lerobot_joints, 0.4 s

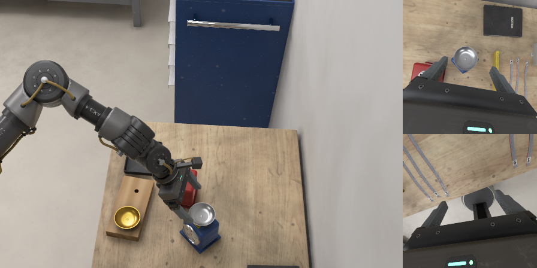R joints 132 -13 -131 101 -33 32 -155, 456 33 169, 0 0 -100, 0 -100 0, 110. L joints -41 125 24 96 -39 5 127, 604 518 193, 51 0 -86, 0 -100 0, 98. Torso joints 738. Camera 727 -286 1508, -9 62 -78, 98 19 4
{"right_j1.pos": 132.3, "right_j2.pos": -12.9, "right_j3.pos": -131.4, "right_j4.pos": 100.8, "right_j5.pos": -32.6, "right_j6.pos": 32.0, "right_j7.pos": -155.1, "right_grip.pos": 100, "left_j1.pos": -41.0, "left_j2.pos": 124.8, "left_j3.pos": 24.2, "left_j4.pos": 96.5, "left_j5.pos": -38.8, "left_j6.pos": 5.4, "left_j7.pos": 127.4, "left_grip.pos": 89, "t1.pos": 737.5}

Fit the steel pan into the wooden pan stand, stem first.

{"right_j1.pos": 132.3, "right_j2.pos": -12.9, "right_j3.pos": -131.4, "right_j4.pos": 100.9, "right_j5.pos": -32.6, "right_j6.pos": 32.0, "right_j7.pos": -155.1, "right_grip.pos": 100, "left_j1.pos": -47.4, "left_j2.pos": 124.5, "left_j3.pos": 25.6, "left_j4.pos": 92.4, "left_j5.pos": -32.0, "left_j6.pos": 2.2, "left_j7.pos": 125.8, "left_grip.pos": 89, "t1.pos": 737.6}
